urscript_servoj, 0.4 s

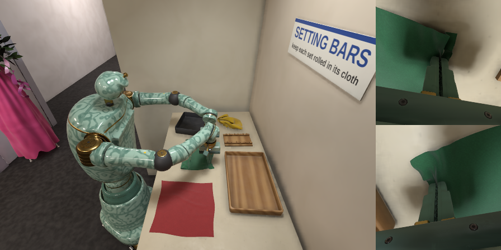R joints 97 10 -85 60 119 -110 -3, 620 -64 13, 0 0 -100, -100 3 0, 2. L joints 102 10 -95 57 -120 103 105, 628 74 13, -1 -1 -100, 100 0 -1, 2. Torso joints 226. Base. Camera 577 -816 786, -7 82 -57, 100 5 -5
servoj([1.6995, 0.1700, -1.4918, 1.0448, 2.0725, -1.9130, -0.0571]) # right
rq_move(251) # right
servoj([1.7791, 0.1724, -1.6504, 0.9995, -2.0947, 1.7991, 1.8341]) # left
rq_move(251) # left
set_torso([0.226])
set_base([0.000, 0.000, 0.0000])

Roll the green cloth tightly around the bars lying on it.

servoj([1.7382, 0.2053, -1.4955, 1.1403, 2.1347, -1.9578, 0.0135]) # right
rq_move(248) # right
servoj([1.8147, 0.2130, -1.6447, 1.1000, -2.0900, 1.8352, 1.8755]) # left
rq_move(248) # left
set_base([0.000, 0.000, -0.0001])
